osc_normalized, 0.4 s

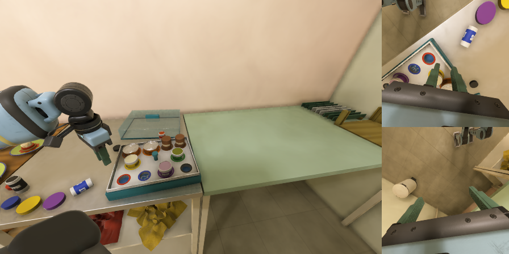R 339 -369 337, 0 0 -100, 0 100 0, 110. L 351 455 121, 0 0 -100, 10 100 0, 28. Base. Head 30 32. Camera 211 44 450, 74 42 -53, 49 -87 0

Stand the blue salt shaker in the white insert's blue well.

[0.000, 0.000, 0.000, 0.000, 0.000, 0.000, -1.00, -0.200, 0.126, -0.071, -0.045, -0.248, -0.051, 0.06, 0.000, 0.000, 0.000, 0.000, 0.000]
